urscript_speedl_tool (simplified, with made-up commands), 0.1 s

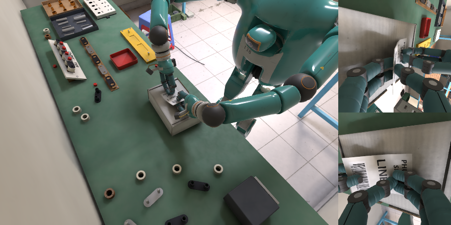R 5 658 575, 20 90 -39, -44 44 78, 0, tips 0 -4 145, 12 5 146, -12 5 146. L 39 643 510, -40 58 71, -29 -81 51, 0, tips 0 6 145, 12 -6 146, -12 -6 146. Base. Camera 751, 0 82 57, 100 1 0

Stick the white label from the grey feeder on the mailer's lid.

right: speedl(in_tool([0.000, 0.000, 0.000, 0.00, 0.00, 0.00]), a=5)
right: rq_move(255)
right: set_thumb([0.000, 0.000, 0.000])
right: set_index([0.000, 0.000, 0.000])
right: set_middle([0.000, 0.000, 0.000])
left: speedl(in_tool([0.000, 0.000, 0.000, 0.00, 0.00, 0.00]), a=5)
left: rq_move(255)
left: set_thumb([0.000, 0.000, 0.000])
left: set_index([0.000, 0.000, 0.000])
left: set_middle([0.000, 0.000, 0.000])
set_base([0.000, 0.000, 0.00])
